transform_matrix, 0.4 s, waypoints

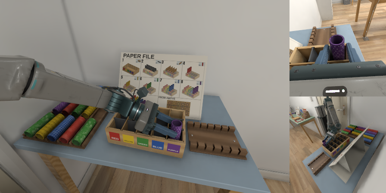R 426 -314 98, 6 -93 -36, -100 -6 0, 44. Camera 95 -320 427, 80 26 -54, 30 -95 -1
matrix: 0.021 -0.998 0.056 0.426 -0.360 -0.060 -0.931 -0.314 0.933 0.000 -0.361 0.098; gripper: 0.044

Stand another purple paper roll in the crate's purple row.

matrix: -0.268 -0.963 -0.040 0.425 -0.552 0.187 -0.812 -0.166 0.789 -0.196 -0.582 0.118
